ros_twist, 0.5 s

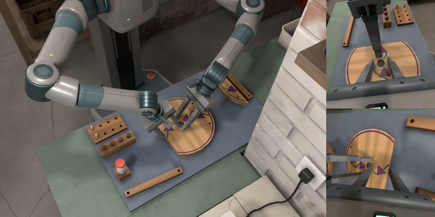R 583 -225 833, 5 35 -93, -13 -93 -36, 64. L 590 -167 830, -8 -58 -81, -99 14 0, 50. Base. Camera 1107 -699 1966, -44 37 -81, 65 76 -1

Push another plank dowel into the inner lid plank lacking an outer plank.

right_twist: {linear: {x: -0.086, y: -0.127, z: 0.069}, angular: {x: -0.20, y: 0.41, z: 0.57}}
right_gripper: {position: 0.055}
left_twist: {linear: {x: -0.042, y: -0.053, z: 0.064}, angular: {x: -0.01, y: -0.01, z: 0.00}}
left_gripper: {position: 0.041}
cmd_vel: {linear: {x: 0.000, y: 0.000}, angular: {z: -0.002}}
